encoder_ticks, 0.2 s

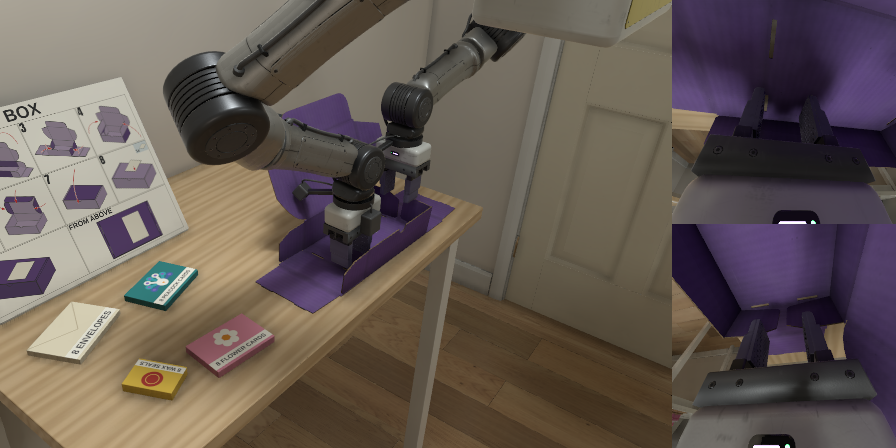R joints 39 27 -97 108 37 -79 1, 275 -64 870, -1 0 -100, 100 -3 -1, 43. L joints 45 32 -112 106 34 -63 94, 256 122 827, 0 -3 -100, -2 -100 3, 45. Torso joints 707. Base. Camera -238 873 1408, 50 -71 -51, -80 -60 5
2491,2355,943,3272,2470,1153,2060,43,2557,2418,773,3257,2438,1329,3120,45,707,0,0,2048

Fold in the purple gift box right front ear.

2487,2353,937,3265,2457,1164,2058,44,2582,2509,757,3293,2439,1401,3080,84,706,0,0,2048
